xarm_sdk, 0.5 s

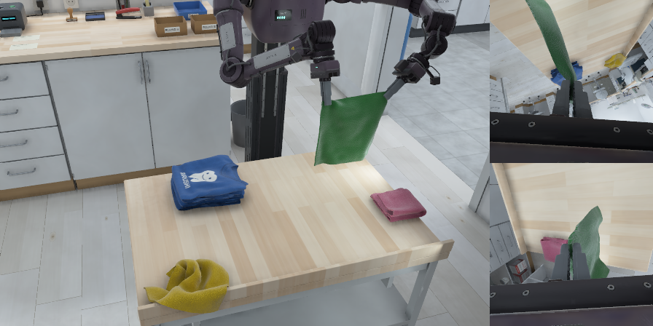R 558 -29 1084, 42 1 -91, -91 -1 -42, 4. L 559 181 1081, 15 -74 -65, 91 -16 39, 5. Base. Camera 1703 -623 1713, -79 23 -56, 27 96 2
right.set_servo_cartesian([557.9, -29.2, 1083.7, -155.1, 0.1, -89.4])
right.set_gripper_position(31)
left.set_servo_cartesian([559.4, 180.7, 1080.9, 149.1, 40.4, 58.5])
left.set_gripper_position(37)
base.move(0.0, 0.0, 0.0)

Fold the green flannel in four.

right.set_servo_cartesian([558.2, -29.4, 1083.7, -154.7, 0.1, -89.4])
right.set_gripper_position(0)
left.set_servo_cartesian([558.9, 180.8, 1080.9, 149.2, 40.4, 58.6])
left.set_gripper_position(51)
